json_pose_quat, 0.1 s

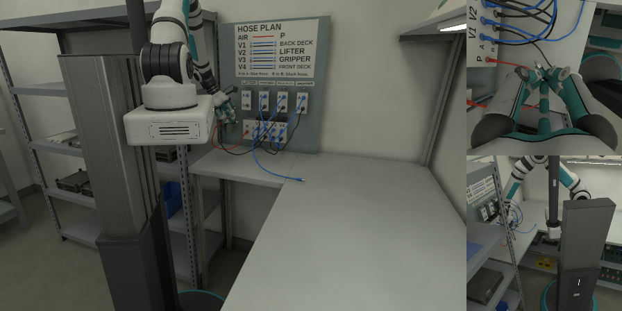R 222 506 229, 48 -1 -88, -82 -37 -44, 10, tips 0 -13 147, 13 -4 146, 8 11 147, -8 10 147, -12 -4 147. Base. Camera 224 -713 530, 1 93 -37, 100 -2 -2
{"arm": {"position": [0.222, 0.506, 0.229], "rotation": [0.133, -0.801, 0.545, -0.207], "gripper": 0.010, "thumb": [0.000, -0.013, 0.147], "index": [0.013, -0.004, 0.146], "middle": [0.008, 0.011, 0.147], "ring": [-0.008, 0.010, 0.147], "little": [-0.012, -0.004, 0.147]}, "base": [0.000, 0.000, 0.000]}

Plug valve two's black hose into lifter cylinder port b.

{"arm": {"position": [0.227, 0.524, 0.245], "rotation": [0.143, -0.840, 0.479, -0.210], "gripper": 0.007, "thumb": [0.000, -0.012, 0.146], "index": [0.012, -0.004, 0.146], "middle": [-0.007, 0.008, 0.140], "ring": [0.010, 0.007, 0.138], "little": [-0.012, -0.004, 0.146]}}
